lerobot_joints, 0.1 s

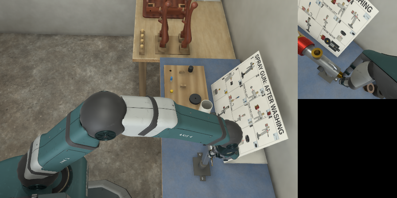R joints 89 34 91 42 10, 93 -559 991, 10 39 -92, -12 -91 -40, 0, tips 15 34 125, 16 53 126, 6 44 66. Torso joints 650. Base. Camera -189 -272 1831, 55 -8 -83, -11 -99 2
{"j1.pos": 88.8, "j2.pos": 33.6, "j3.pos": 90.6, "j4.pos": 42.0, "j5.pos": 10.4, "grip.pos": 0, "thumb_x.pos": 15.1, "thumb_y.pos": 33.8, "thumb_z.pos": 125.1, "index_x.pos": 16.4, "index_y.pos": 53.1, "index_z.pos": 126.0, "middle_x.pos": 6.3, "middle_y.pos": 44.3, "middle_z.pos": 65.9, "t1.pos": 649.8, "forward.pos": 0.0, "left.pos": 0.0, "turn_left.pos": 0.0}

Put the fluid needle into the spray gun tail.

{"j1.pos": 88.8, "j2.pos": 33.6, "j3.pos": 90.6, "j4.pos": 42.0, "j5.pos": 10.4, "grip.pos": 10, "thumb_x.pos": 15.2, "thumb_y.pos": 27.3, "thumb_z.pos": 124.5, "index_x.pos": 14.9, "index_y.pos": 65.3, "index_z.pos": 126.1, "middle_x.pos": 6.3, "middle_y.pos": 43.8, "middle_z.pos": 67.9, "t1.pos": 649.8, "forward.pos": 0.0, "left.pos": 0.0, "turn_left.pos": 0.0}
